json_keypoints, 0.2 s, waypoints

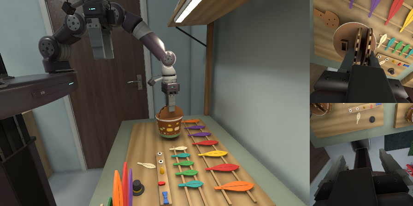R 344 -68 431, 0 0 -100, 0 -100 0, 94. L 561 120 180, 0 -1 -100, 19 -98 1, 39. Base. Camera 472 -540 413, 3 96 -30, 100 -5 -6
{"right": {"points": [344.7, -68.3, 550.6, 344.4, -11.4, 430.5, 344.4, -125.4, 430.6]}, "left": {"points": [561.4, 121.5, 300.1, 567.0, 90.8, 180.5, 555.7, 148.9, 179.7]}, "base": [0.0, 0.0, 0.000]}

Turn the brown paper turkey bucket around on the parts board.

{"right": {"points": [343.5, -68.7, 550.6, 343.4, -11.7, 430.6, 343.4, -125.7, 430.7]}, "left": {"points": [539.8, 119.3, 311.2, 551.4, 95.7, 191.6, 529.0, 139.7, 190.9]}, "base": [-0.1, 0.0, 0.000]}
